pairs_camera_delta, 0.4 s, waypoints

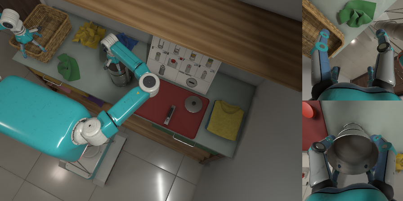R -195 -207 1292, 1 34 94, -35 -88 32, 102, tips 0 -58 124, 59 0 123, 0 57 123, -57 0 123. L -646 -299 1237, 1 35 94, 92 37 -14, 126, tips 0 73 123, 73 0 123, 0 -73 123, -73 0 123. Base. Camera 1330, 0 -34 -94

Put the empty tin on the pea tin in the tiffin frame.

R: position x=+0 y=+2 z=+6 rotation rx=+0.1 ry=-0.2 rz=+0.2 grip=-15 thumb thumb_x=+0 thumb_y=+19 thumb_z=+0 index index_x=-29 index_y=+4 index_z=-2 middle middle_x=-1 middle_y=-33 middle_z=-3 ring ring_x=+31 ring_y=+5 ring_z=-3 | L: position x=+0 y=+0 z=+0 rotation rx=+0.4 ry=+0.0 rz=+0.0 | base forward=+0 left=+0 turn_left=+0.0
